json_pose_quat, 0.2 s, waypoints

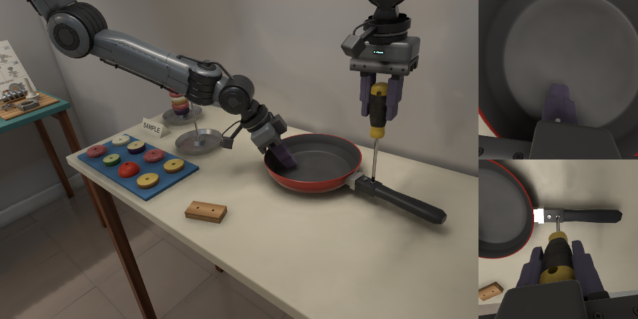R 497 -306 200, 0 -1 -100, 28 -96 1, 33. L 455 -103 21, 39 -33 -86, -65 -76 0, 0. Base. Camera -15 -672 475, 43 74 -51, 82 -56 -12
{"right": {"position": [0.497, -0.306, 0.200], "rotation": [0.003, 0.990, 0.142, -0.002], "gripper": 0.033}, "left": {"position": [0.455, -0.103, 0.021], "rotation": [0.091, 0.905, -0.334, 0.249], "gripper": 0.000}, "base": [0.000, 0.000, 0.000]}

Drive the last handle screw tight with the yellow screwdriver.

{"right": {"position": [0.497, -0.307, 0.204], "rotation": [0.002, 0.999, 0.047, 0.000], "gripper": 0.023}, "left": {"position": [0.453, -0.101, 0.016], "rotation": [0.089, 0.906, -0.334, 0.245]}}
